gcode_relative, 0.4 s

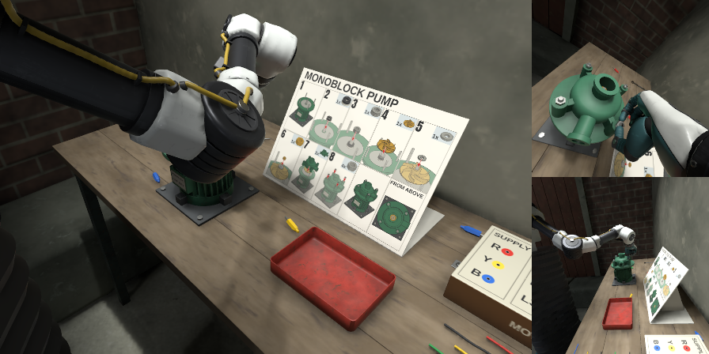R 484 -465 197, 1 8 -100, 87 49 5, 3, tips 17 33 106, 19 57 107, 7 45 62, -11 43 56, -22 42 51. Base. Camera -315 -450 592, 82 -9 -57, -11 -99 -1

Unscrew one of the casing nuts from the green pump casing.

G91 G1 X-1.0 Y-1.5 Z-1.3 A-0.6 B2.6 C-34.3 S10.2
M100 (thumb) -0.4 -1.5 -0.2
M100 (index) -1.2 6.6 0.9
M100 (middle) 0.0 -2.2 8.0
M100 (ring) -0.2 -0.5 3.8
M100 (little) 0.4 -1.9 4.8
